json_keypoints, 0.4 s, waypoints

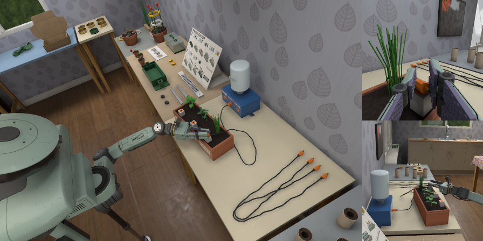R 733 107 148, 75 -66 2, -66 -75 1, 19. Base. Camera 493 -573 1001, 14 69 -71, 90 -39 -20
{"arm": {"points": [643.5, 186.9, 145.8, 746.0, 121.6, 148.1, 720.3, 92.7, 148.6]}, "base": [0.0, 0.0, 0.000]}

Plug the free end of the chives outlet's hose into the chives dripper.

{"arm": {"points": [641.6, 186.9, 150.6, 744.1, 121.6, 151.7, 718.4, 92.7, 152.3]}}
